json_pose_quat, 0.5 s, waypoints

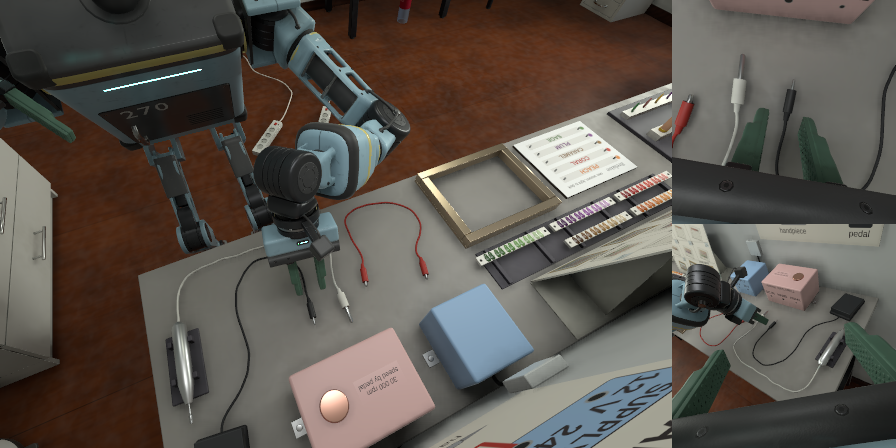R 433 -145 313, 67 58 -46, 64 -77 -3, 110. L 596 131 63, 41 -6 -91, -14 -99 0, 30. Base. Camera 808 72 595, -48 24 -84, 41 91 2
{"right": {"position": [0.433, -0.145, 0.313], "rotation": [0.189, -0.805, -0.285, -0.485], "gripper": 0.110}, "left": {"position": [0.596, 0.131, 0.063], "rotation": [0.014, 0.975, -0.069, 0.211], "gripper": 0.030}, "base": [0.000, 0.000, 0.000]}

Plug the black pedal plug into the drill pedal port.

{"right": {"position": [0.433, -0.144, 0.313]}, "left": {"position": [0.620, 0.121, 0.017]}}
